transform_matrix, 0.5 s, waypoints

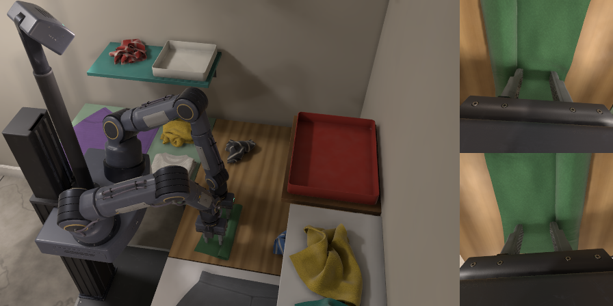R 437 -13 764, 4 0 -100, 100 -5 4, 45. L 444 113 764, 4 0 -100, -100 6 -4, 45. Base. Camera 681 -927 2154, -13 70 -70, 99 16 -2
right matrix: 0.053 0.998 0.043 0.437 0.999 -0.053 -0.002 -0.013 0.000 0.043 -0.999 0.764; gripper: 0.045
left matrix: -0.056 -0.998 0.039 0.444 -0.998 0.056 -0.001 0.113 -0.001 -0.039 -0.999 0.764; gripper: 0.045
base: 0.000 0.000 0.000

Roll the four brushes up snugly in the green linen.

right matrix: 0.054 0.998 0.039 0.442 0.999 -0.054 -0.002 -0.013 0.000 0.039 -0.999 0.764; gripper: 0.056
left matrix: -0.055 -0.997 0.046 0.449 -0.998 0.055 -0.002 0.113 -0.001 -0.046 -0.999 0.762; gripper: 0.056
